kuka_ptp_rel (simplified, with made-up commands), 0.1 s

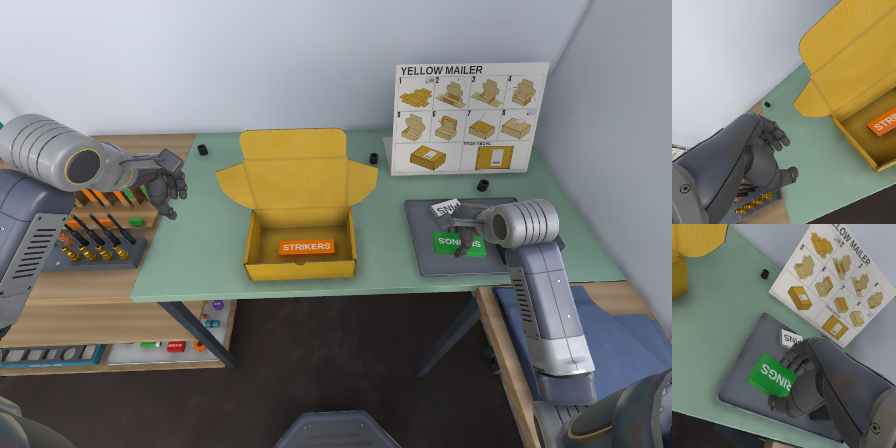R joints 64 27 -61 106 18 -81 12, 494 -291 838, 0 0 -100, 99 -11 0, 47, tips 16 16 125, 21 78 125, 4 78 126, -12 78 122, -28 74 109. L joints 61 62 -62 108 48 -90 27, 506 281 979, 1 1 -100, -100 0 -1, 34, tips 15 -22 125, 21 -71 126, 4 -71 125, -13 -72 122, -27 -74 109. Torso joints 545. Base. Camera 109 -3 1400, 62 -3 -78, -4 -100 0

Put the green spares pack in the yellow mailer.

R: PTP_REL {A1 -3.22, A2 1.96, A3 0.85, A4 1.50, A5 -0.04, A6 -3.03, A7 3.28}
R: GRIP(32.3)
L: GRIP(33.8)
